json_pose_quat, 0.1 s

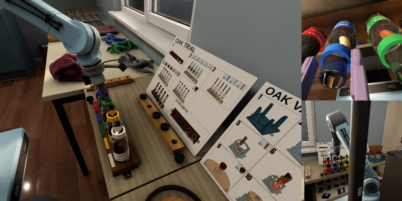R 510 65 145, 16 0 -99, 1 -100 1, 46. Base. Camera 460 -444 477, 33 73 -60, 91 -41 1
{"arm": {"position": [0.510, 0.065, 0.145], "rotation": [0.003, 0.997, 0.007, 0.081], "gripper": 0.046}, "base": [0.000, 0.000, 0.000]}

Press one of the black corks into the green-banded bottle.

{}
